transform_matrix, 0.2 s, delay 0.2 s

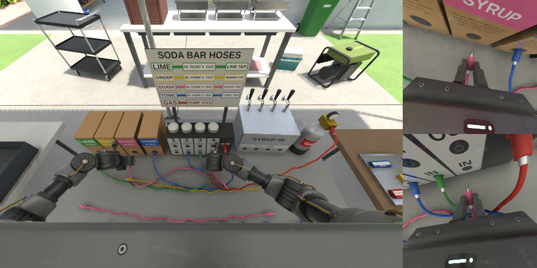R 479 -53 57, 42 0 -91, 0 -100 0, 16. L 481 395 59, 42 -5 -91, 2 -100 7, 16. Base. Head 0 54. Camera 124 2 823, 58 0 -81, 0 -100 0
right matrix: 0.906 -0.003 0.424 0.479 -0.004 -1.000 0.002 -0.053 0.424 -0.004 -0.906 0.057; gripper: 0.016
left matrix: 0.908 0.022 0.419 0.481 0.048 -0.997 -0.052 0.395 0.417 0.068 -0.907 0.059; gripper: 0.016
base: 0.000 0.000 0.000
head: 0.004 0.948

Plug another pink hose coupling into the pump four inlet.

right matrix: 0.906 -0.001 0.423 0.489 0.000 -1.000 -0.001 -0.053 0.423 0.001 -0.906 0.047; gripper: 0.000
left matrix: 0.909 0.011 0.417 0.489 0.040 -0.997 -0.061 0.395 0.416 0.072 -0.907 0.052; gripper: 0.000
